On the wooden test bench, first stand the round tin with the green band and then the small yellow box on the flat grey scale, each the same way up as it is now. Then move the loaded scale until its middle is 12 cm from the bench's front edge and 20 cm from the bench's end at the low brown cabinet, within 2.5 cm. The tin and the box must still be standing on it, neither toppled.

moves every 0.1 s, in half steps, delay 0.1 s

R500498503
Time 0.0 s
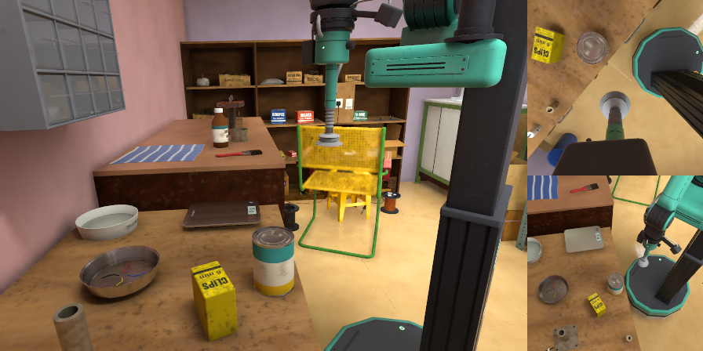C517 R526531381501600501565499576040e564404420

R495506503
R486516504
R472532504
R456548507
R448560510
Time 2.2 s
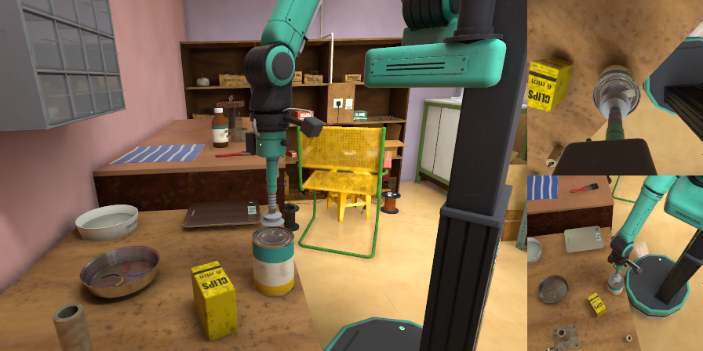C517 R501568383501600501565499576040e540436412

R503502503
R503516503
R502530504
R503536505
R502532504
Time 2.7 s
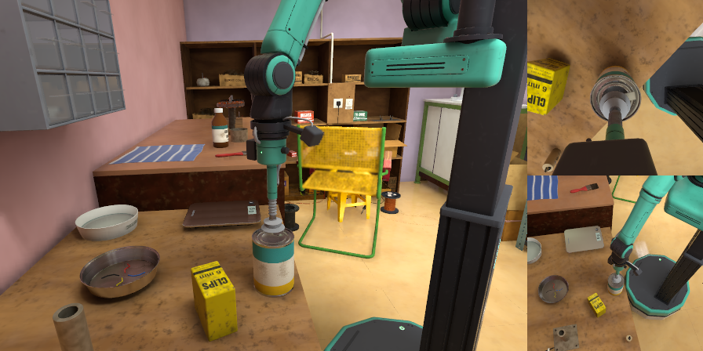C517 R502574384501600501565499576040e539440412

R500526503
R500520503499500501460
R502512504
R502506504
hold
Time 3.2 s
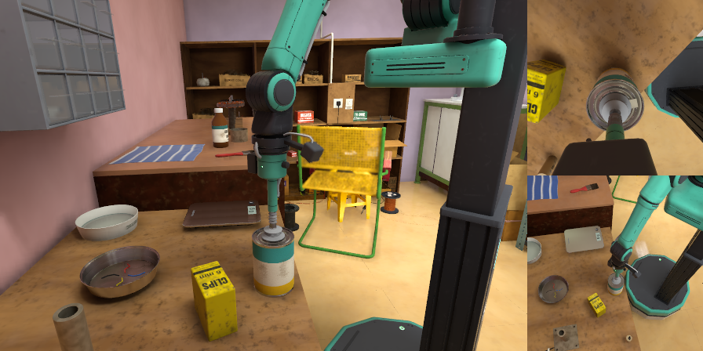C517 R501578384500600500565500576040e538444411

R503502503
hold
hold
hold
hold
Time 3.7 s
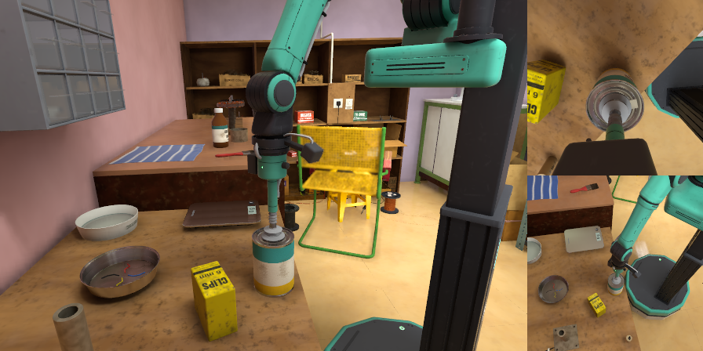C517 R502578384500600500565500576000e538444411

R497484503
R492466506
R483446522
R478440545
R468456571
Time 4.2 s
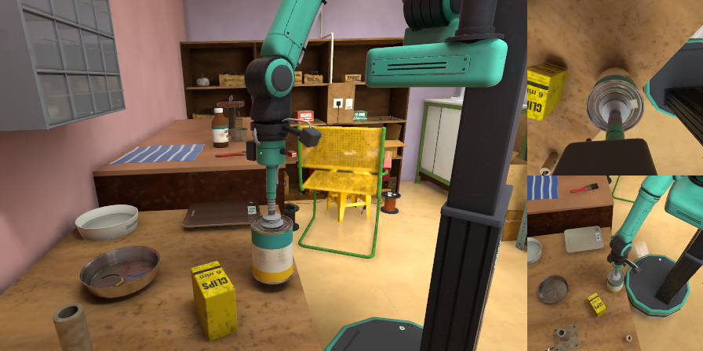C517 R500571388500600500565500576000e539439413

R461478588
R457494599
R456496600
R457496599
R458494597
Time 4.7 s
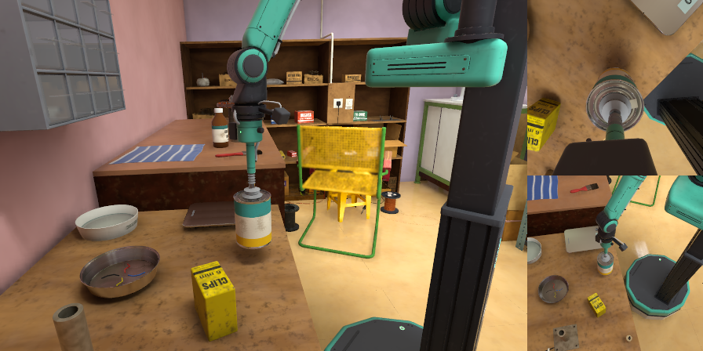C517 R489567414501600500565500576000e532434431

R457494599
R456496600
R456496600
R459496600503500500500
R457496601
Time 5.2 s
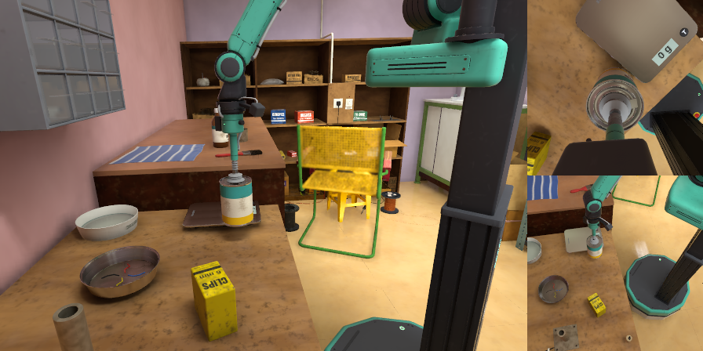C517 R479566438501600500565500576000e528435444

R457496599
R457496599
R458496597
R458502594
R465510584
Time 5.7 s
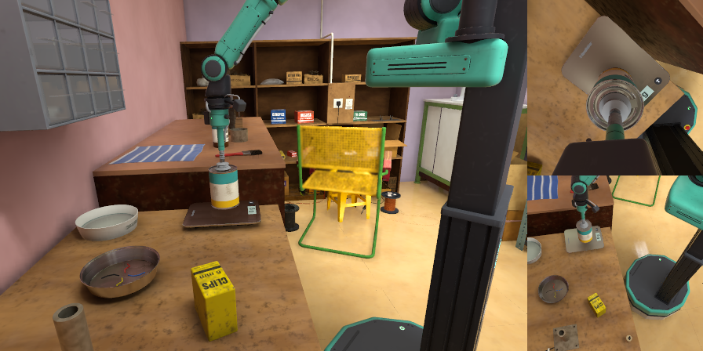C517 R467566464501600500565499576000e524442459

R475518558
R486522530
R493516510
hold
hold
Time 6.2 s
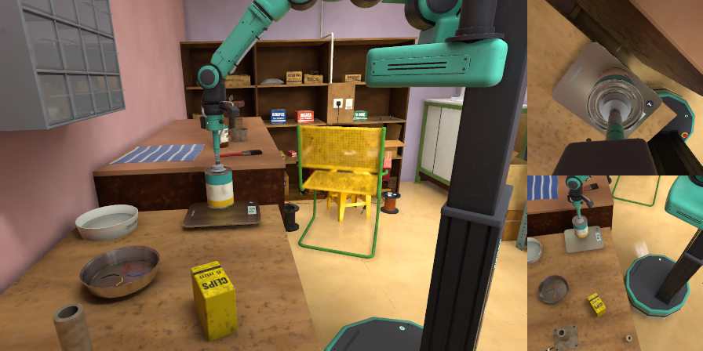C517 R463571475501600501565499576000e522451466

hold
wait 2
R497498503
R497500503
hold
hold
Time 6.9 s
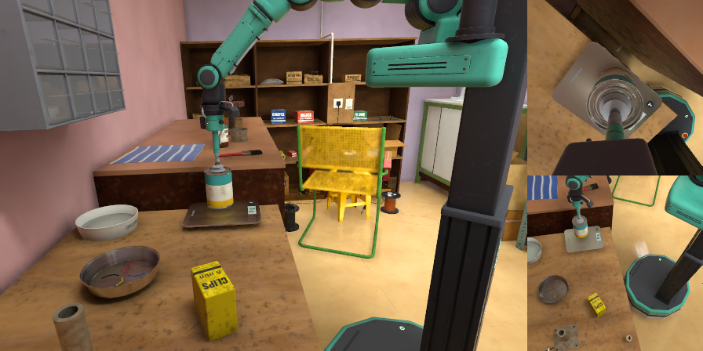C517 R463571475501600501565499576000e522451466

hold
R499500501
R499504501
R499508501
R497508503
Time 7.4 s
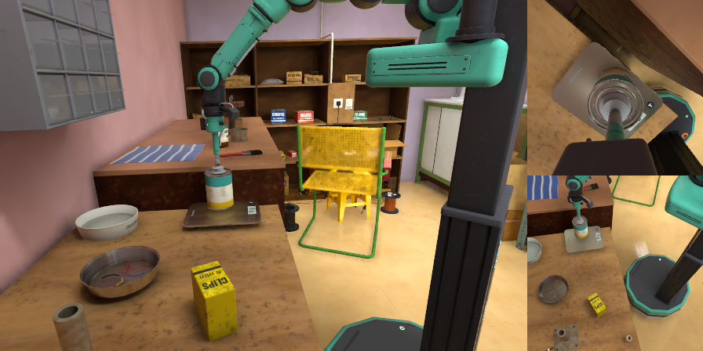C517 R463572475501600501565499576000e522452466

R497508503
R499508501
R500498500
hold
R499498501
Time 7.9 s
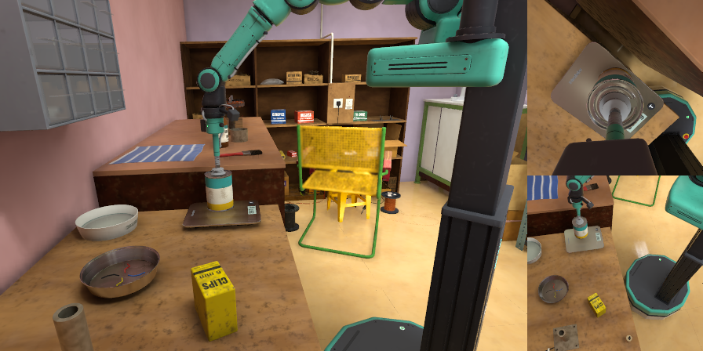C517 R463573475501600501565499576000e522453466

hold
hold
R499498501
R499502501500500500530
hold
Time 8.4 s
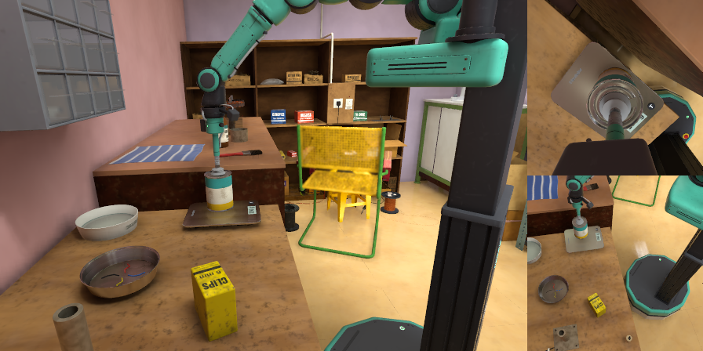C517 R463573475501600500565499576000e522453466

hold
hold
R504492498
R508474494
R509464475
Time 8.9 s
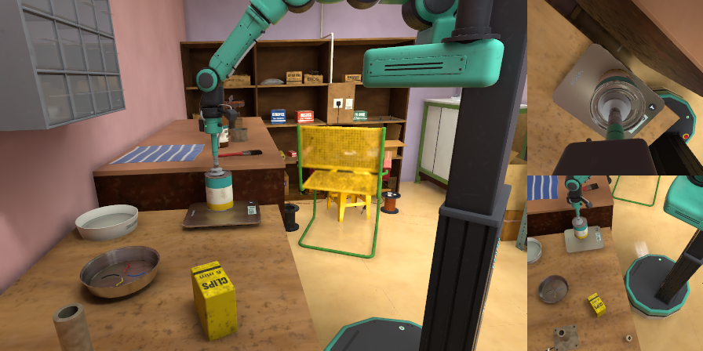C517 R462572475501600500565499576040e522452466

R510466447500502500500
R511478422500506500500
R513494404499508501500
R514502394497510503500
R514504394496512502500
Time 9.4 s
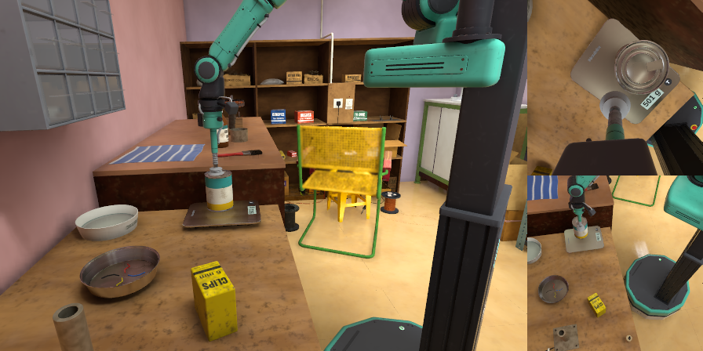C517 R464567456500600500569500573040e523444457

R514504394496512502500
R516506396496514502500
R514504394497514503500
R513504396497512503500
R514504394497512503500
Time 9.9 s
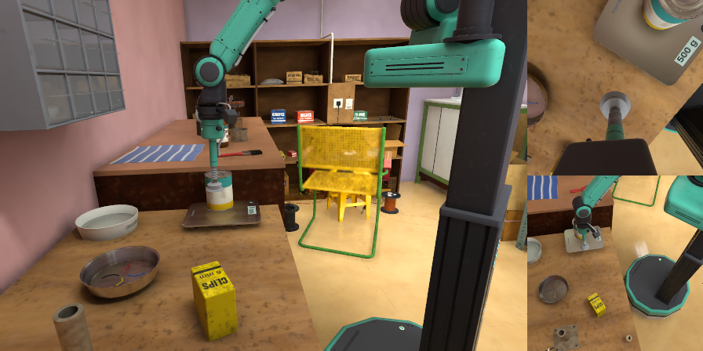C517 R467569427498600499577503564040e525444442

R514504394496514502500
R514504394496514502500
R514504397496514504500
R514506397496512504500
R514504397496512502500
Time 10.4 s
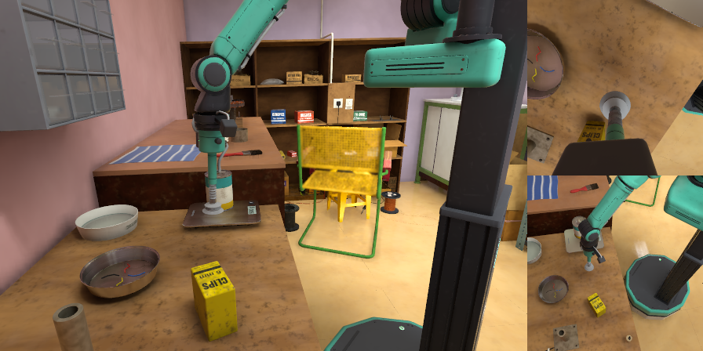C517 R471571399495600497584506553040e528447426

R513504396496512502500
R513504396497512503500
R515508400497510503500
R513512404
R511520422497504500500
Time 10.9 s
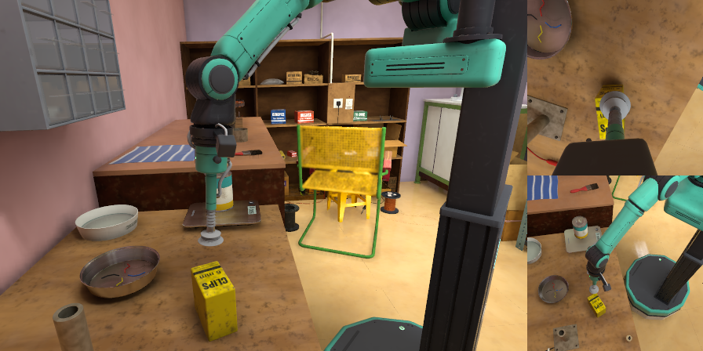C517 R474573368493600496589508544040e534461410

R509526451
R505524480
R501512496
hold
hold
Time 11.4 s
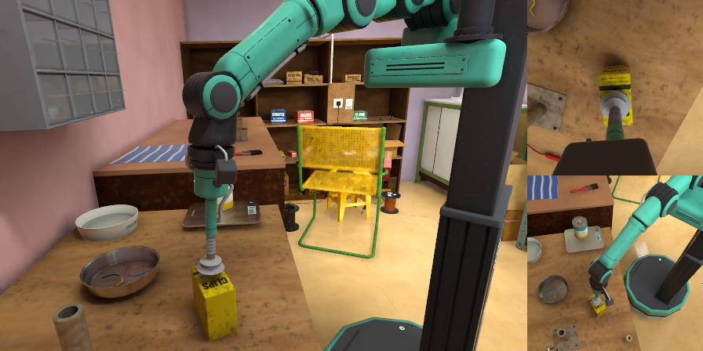C517 R475578361493600496590508543040e536472408

hold
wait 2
R504494504
hold
R506496503
hold
